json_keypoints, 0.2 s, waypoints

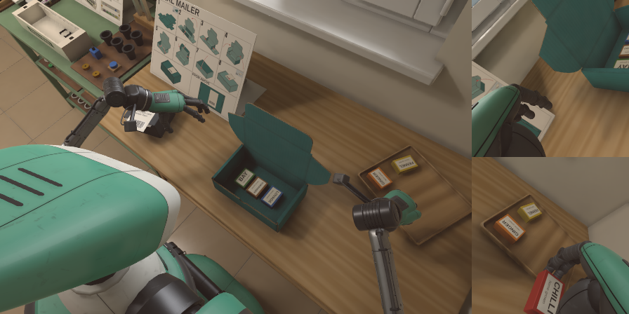R 534 -301 99, 1 -7 -100, 97 -24 2, 51, tips 15 12 124, 24 78 125, 7 78 125, -10 42 56, -22 42 51. L 420 275 127, 15 -10 -98, -81 56 -18, 96, tips 16 3 124, 21 -98 126, 0 -119 121, -12 -99 122, -28 -98 106. Base. Camera 142 -258 870, 33 39 -86, 65 -75 -9
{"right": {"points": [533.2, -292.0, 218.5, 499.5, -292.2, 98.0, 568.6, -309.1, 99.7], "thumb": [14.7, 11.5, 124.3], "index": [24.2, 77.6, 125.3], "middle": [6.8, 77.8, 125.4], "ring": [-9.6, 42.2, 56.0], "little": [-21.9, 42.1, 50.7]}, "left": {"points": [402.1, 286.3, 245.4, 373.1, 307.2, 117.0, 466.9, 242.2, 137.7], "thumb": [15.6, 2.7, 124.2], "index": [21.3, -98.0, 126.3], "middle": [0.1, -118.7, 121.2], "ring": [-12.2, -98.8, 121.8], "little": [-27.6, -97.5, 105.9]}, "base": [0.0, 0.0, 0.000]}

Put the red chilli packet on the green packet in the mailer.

{"right": {"points": [486.5, -257.6, 221.2, 454.3, -260.3, 102.2, 509.5, -270.7, 100.8], "thumb": [15.7, 24.9, 123.3], "index": [23.6, 71.1, 124.6], "middle": [6.6, 72.2, 124.4], "ring": [-9.7, 42.3, 55.9], "little": [-21.6, 42.1, 50.7]}, "left": {"points": [402.1, 286.4, 244.9, 373.4, 307.2, 116.5, 467.1, 242.3, 137.2], "thumb": [15.6, 2.9, 124.2], "index": [21.3, -97.3, 126.7], "middle": [0.5, -118.1, 121.2], "ring": [-12.3, -99.3, 121.8], "little": [-27.8, -98.6, 105.4]}}
